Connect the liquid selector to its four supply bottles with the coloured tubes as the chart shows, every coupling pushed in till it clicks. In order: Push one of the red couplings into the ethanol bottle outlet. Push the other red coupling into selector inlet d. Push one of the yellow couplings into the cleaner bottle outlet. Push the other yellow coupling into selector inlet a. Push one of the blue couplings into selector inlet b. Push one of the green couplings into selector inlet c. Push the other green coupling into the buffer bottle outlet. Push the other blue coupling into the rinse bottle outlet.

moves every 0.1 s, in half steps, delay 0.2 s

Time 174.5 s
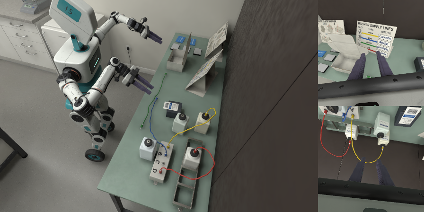C549 R499704454581553477527500596036e416687402 L514704595585553505507500400036e415688652

hold
R492498477498506501500 L503532505503492501500
R483502454497514502500 L506568510504482500500
R486534434494526501500 L514592517505472501500
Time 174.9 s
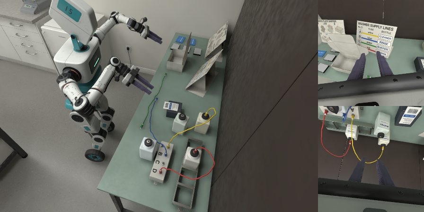C549 R499704453581553477528500596036e416687402 L514705596585553506508500400036e415688652

R493570428492536502500 L523602524508464502500
R511590434491544505500e532522521 L527608524508456502500e577502449
R519594452492548507500e555502544 L524606518506452503500
R502592492492550507500e575484570 L519604512503450505500
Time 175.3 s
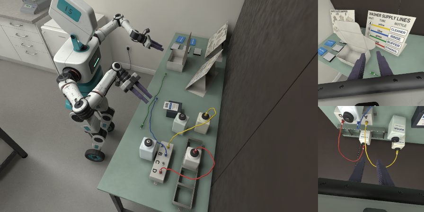C549 R497714439573553457548505588036e415690401 L517726600580553528530505405036e423691647

R478582526494552506500e584476595 L515604505501448506500
R459572549497552506500e579468611 L514602501497448506500
R450568554501552506500e565464615 L515600498493448504500
R450566554504552502500e554474614 L514602497491450500500
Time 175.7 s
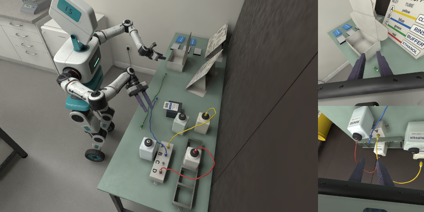C549 R496734439548553431577512563036e430688415 L522749602561555557564509424036e443694631

R457572554506554499500e544494609 L514606497488452500500
R468584553508552498500e537518601 L513608502487456498500
R476590551510550497500e529528596 L514604508488460495500
R487596546511550491500e523540588 L512590514491470496500
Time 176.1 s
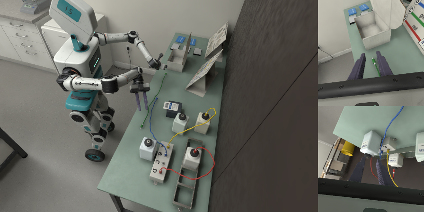C549 R486749451517555419595511528036e442683440 L525772602535560572588505453036e454707611

R497602543510548490500e518566575 L510572517494480497500
R502606536510544490500 L507540512
R506606527507538489500
R506594510506530490500
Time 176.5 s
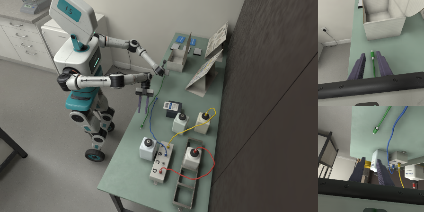C549 R483771461489561421599506491036e447694460 L527790605520564574596501473036e457719597

R503576501505520493500 L501498502
R502544496
R502514496501500497500
R502500499
